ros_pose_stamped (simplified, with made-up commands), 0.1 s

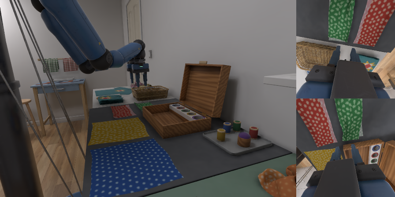R 529 85 178, 3 -1 -100, 98 -17 4, 36. L 557 252 177, 3 0 -100, -98 17 -3, 34. Base. Camera 108 -828 332, 44 87 -24, 89 -46 -4
right_pose: {position: {x: 0.5292, y: 0.0848, z: 0.1781}, orientation: {x: 0.765, y: 0.644, z: 0.009, w: 0.015}}
right_gripper: {position: 0.0359}
left_pose: {position: {x: 0.5575, y: 0.2521, z: 0.1775}, orientation: {x: -0.644, y: 0.765, z: -0.011, w: 0.012}}
left_gripper: {position: 0.0344}
base: {forward: 0.0000, left: 0.0000, turn_left: 0.000}

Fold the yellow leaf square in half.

right_pose: {position: {x: 0.5221, y: 0.0779, z: 0.1767}, orientation: {x: 0.765, y: 0.644, z: 0.010, w: 0.015}}
left_pose: {position: {x: 0.5504, y: 0.2452, z: 0.1761}, orientation: {x: -0.644, y: 0.765, z: -0.011, w: 0.012}}
base: {forward: 0.0001, left: 0.0000, turn_left: 0.000}
